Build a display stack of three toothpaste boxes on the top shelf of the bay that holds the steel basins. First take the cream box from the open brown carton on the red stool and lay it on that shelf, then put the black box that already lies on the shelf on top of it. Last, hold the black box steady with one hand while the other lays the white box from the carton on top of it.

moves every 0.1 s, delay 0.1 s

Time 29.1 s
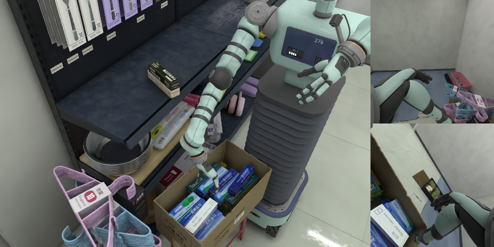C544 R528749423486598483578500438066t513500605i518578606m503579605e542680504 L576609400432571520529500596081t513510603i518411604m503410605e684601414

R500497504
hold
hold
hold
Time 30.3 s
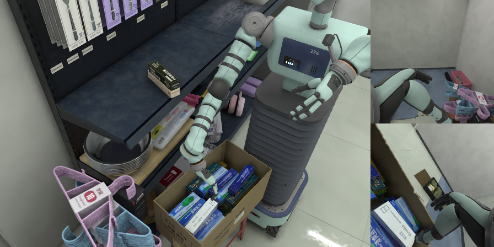C544 R528763424487598484578500438066t513500605i518578606m503579605e541695506 L575623399432571521528499596081t513510603i518411604m503410605e683614410

R501516502e495529504 L501516502e496523494
R501517502e496528503 L500517502e495523494
R500518501e496527501 L500518502500500499500e496523493
R500517501e495527502 L500517501e496523494
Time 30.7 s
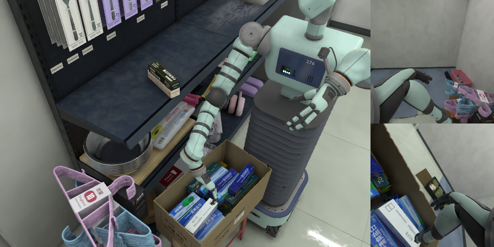C544 R528772424487598484579500438066t513500605i518578606m503579605e539708508 L575632399432571521528499596081t513510603i518411604m503410605e682625408

R500517501e495528502 L500517501e496523493
R500517501e495528502 L501516502e497524493
R500517501e494528502 L501518502e497525493
R500517501e493528502 L500517502e496524493
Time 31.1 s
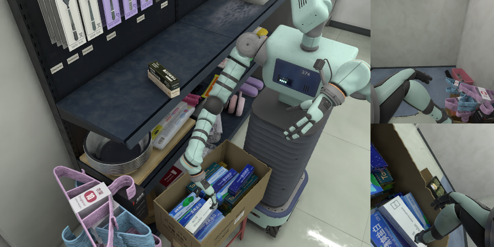C544 R527780424486598484578500438066t513500605i518578606m503579605e537721510 L576640399433571521528499596081t513510603i518411604m503410605e681635405

R501517501e492528502 L501517502e496524493
R501516501e491527503 L501516502e496525493
R500511501e489526503 L501511503499500501500e495523493
R499504500e490520502 L502505504e496517495
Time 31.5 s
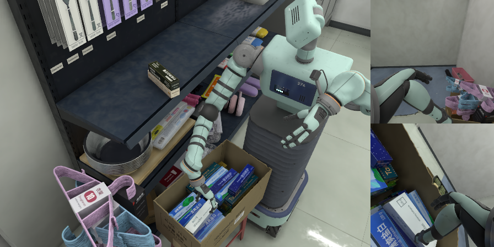C544 R528788424486598484578501438066t513500605i518578606m503579605e534734512 L576648399433571520528499596081t513510603i518411604m503410605e680645402

R500499500499500500500e493508500 L502499504e497508497
Re498498499
hold
hold
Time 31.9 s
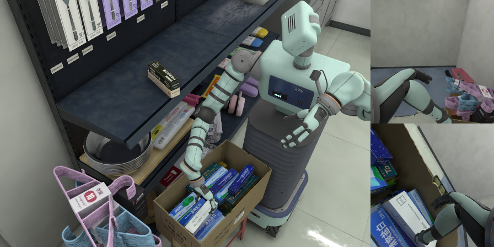C544 R527788423486598483578500438066t513500605i518578606m503579605e530739514 L576648400432571520528500596081t513510603i518411604m503410605e680649401

hold
R498510494
R497520488500501500500
R498526490 L501499501
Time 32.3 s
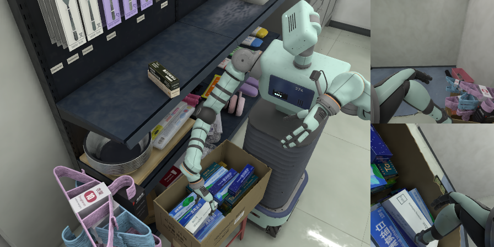C544 R527792421487598483578500438066t513500605i518578606m503579605e531738512 L576649400432571520528500596081t513510603i518411604m503410605e679649401

R499528496
R500524500
R501517501
R501509502
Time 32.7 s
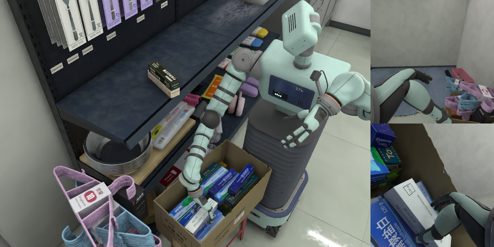C544 R526803419487598483578500437066t513500605i518578606m503579605e535736505 L576649400432571520528500596081t513510603i518411604m503410605e680649401

hold
hold
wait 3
R500499501
hold
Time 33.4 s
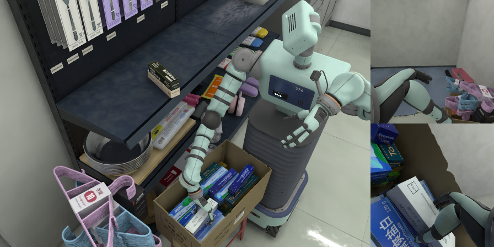C544 R526805419486598483578500437066t513500605i518578606m503579605e536736503 L576649400432571520528500596081t513510603i518411604m503410605e680649401

R501498500
hold
hold
Rt500502500i500498500m500497500
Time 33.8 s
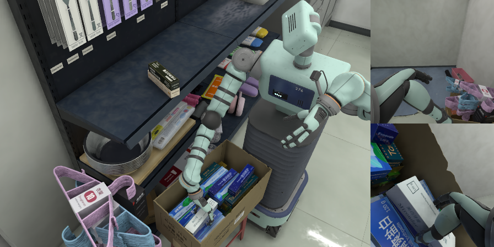C544 R526805419486598483578500437066t513500605i518578606m503579605e536736503 L576649400432571520528500596081t513510603i518411604m503410605e680649401

Rt500507500i500493500m500492500
Rt500511500i500489500m500488500
Rt500511500i500489500m500488500
Rt500510500i500490500m500493500
Rt500496500i500495500m500495500
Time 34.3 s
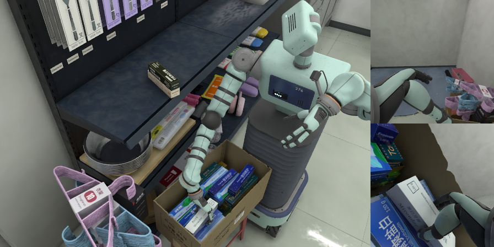C544 R526805419486598483578500437048t513508605i518569606m503568605e536736503 L576649400432571520528500596081t513510603i518411604m503410605e680649401

Rt500500499i500499500m500499500
Rt500505499i500497499m500498499
Rt500512499i500494499m500497499
Rt500513499i500493499
Rt500513499i499491499m500494499
